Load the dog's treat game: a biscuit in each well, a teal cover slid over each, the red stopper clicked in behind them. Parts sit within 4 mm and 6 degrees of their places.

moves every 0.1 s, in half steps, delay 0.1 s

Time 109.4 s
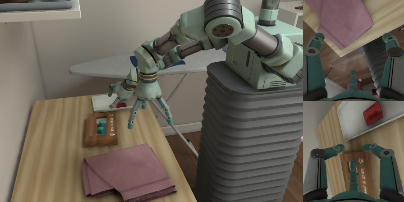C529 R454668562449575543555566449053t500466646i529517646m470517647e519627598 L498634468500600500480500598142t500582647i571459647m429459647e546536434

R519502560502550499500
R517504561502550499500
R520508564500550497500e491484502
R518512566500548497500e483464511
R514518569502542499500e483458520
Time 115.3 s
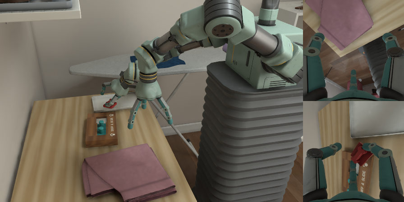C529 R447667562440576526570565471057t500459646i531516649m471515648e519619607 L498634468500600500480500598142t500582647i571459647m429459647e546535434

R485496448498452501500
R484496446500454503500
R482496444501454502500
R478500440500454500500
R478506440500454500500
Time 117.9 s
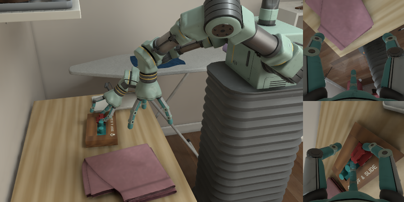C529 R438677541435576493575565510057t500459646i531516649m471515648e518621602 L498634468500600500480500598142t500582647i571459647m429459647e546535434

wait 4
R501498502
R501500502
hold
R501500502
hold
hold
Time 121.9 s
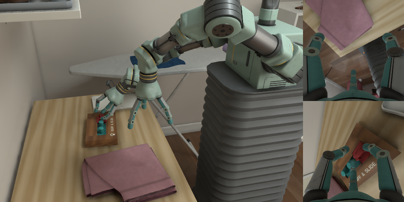C529 R440673542434575492574567510035t500489650i527517653m472516653e518620605 L498634468500600500480500598142t500582647i571459647m429459647e546535434

Ri488497500
Rt500506496i496502500
Rt500499501i491498496m510496496
Rt500491506i490496485m512495484
Rt500478512i491495466m510496465
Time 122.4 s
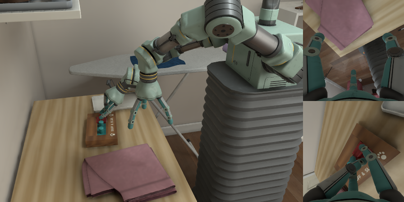C529 R440672542434575492574567510038t500530633i522513656m477511657e518619605 L498634468500600500480500598142t500582647i571459647m429459647e546536434

Rt500478510i494497455m511498456
Rt500480508i502501466m500502466
Rt500486506i501502484m499504484
Rt500493502i503502497m496503497
Ri502501497m498501497
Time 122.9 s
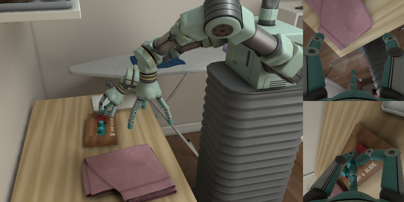C529 R440673542434575492574567510008t500503646i515508611m486508611e518620604 L498634468500600500480500598142t500582647i571459647m429459647e546535434

R504498499i501501497
R505504496
R506510495500500497500
R506516495499500496500
R506518498
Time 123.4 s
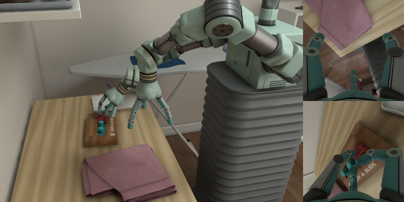C529 R440674541434575492574566510009t500501646i516509608m484509608e518620604 L498634468500600500480500598142t500582647i571459647m429459647e546535434

R504520499499500496500
R504520499
R504522499
R504526499
R503532500
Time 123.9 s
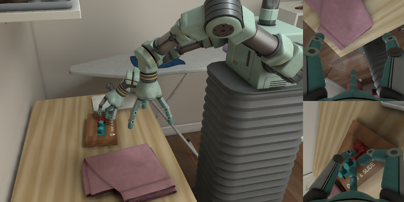C529 R440677541436576492575565510009t500499647i516509608m484509608e518621603 L498634468500600500480500598142t500582647i571459647m429459647e546535434

R503534500
R503534500t500502500
Rt500503500
hold
Rt500503500
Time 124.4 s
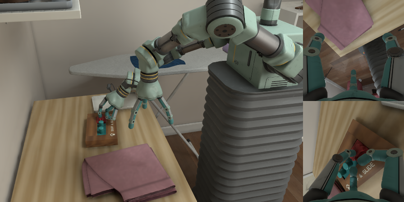C529 R440678541435575492575566510010t500499647i516509608m484509608e518622603 L498634468500600500480500598142t500582647i571459647m429459647e546536434

Rt500504500
hold
R504524502
R504508502
R504488502
R506462501
R517436502
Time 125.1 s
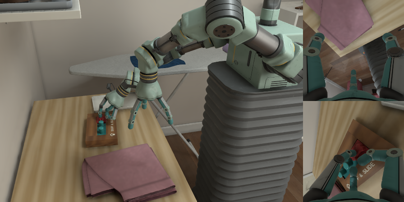C529 R441677541435576492575565510009t500500647i516509608m484509608e518621603 L498634468500600500480500598142t500582647i571459647m429459647e546536434

R539414504
R563412507t500499500
R579424510t500498500
R577436511
R567448509
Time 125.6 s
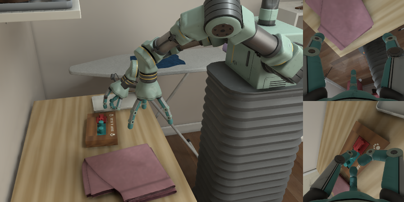C529 R448663542436576492576565510010t500501647i516509608m484509608e518615610 L498634468500600500480500598142t500582647i571459647m429459647e546535434

R550462507500500500500
R531478503
hold
hold
hold
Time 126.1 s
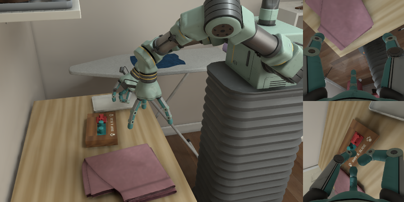C529 R458656543436576492576565510009t500500647i516509608m484509608e520613615 L498634468500600500480500598142t500582647i571459647m429459647e546535434

hold
Rt500495502i501501504m499501504
Rt500476507i508505521m491505521
Rt500449508i529517537m471517537
Rt500432500i543525533m457525533
Ri545526516m455526516
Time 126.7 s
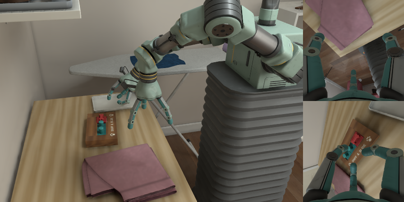C529 R458656543436576492576565510059t500464655i533519639m467519639e519613615 L498634468500600500480500598142t500582647i571459647m429459647e546535434

Rt500467491
Ri514508498m486508498
hold
hold
Rt500499500
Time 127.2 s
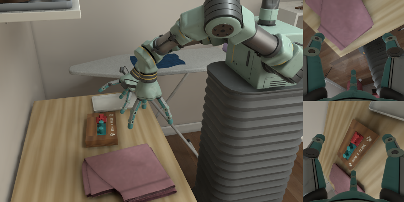C529 R458656543436576492576565510142t500419647i571541647m429541646e519613614 L498634468500600500480500598142t500582647i571459647m429459647e546535434

hold
hold
hold
hold
hold
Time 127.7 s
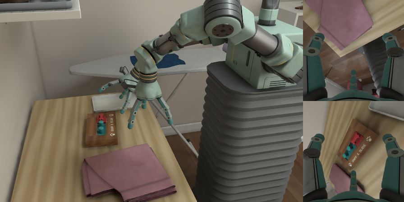C529 R458656543436576492576565510142t500418647i571541647m429541646e519613614 L498634468500600500480500598142t500582647i571459647m429459647e546535434

hold
hold
hold
hold
hold
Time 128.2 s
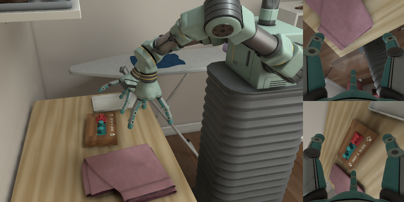C529 R458656543436576492576565510142t500418647i571541647m429541646e519613614 L498634468500600500480500598142t500582647i571459647m429459647e546535434

done
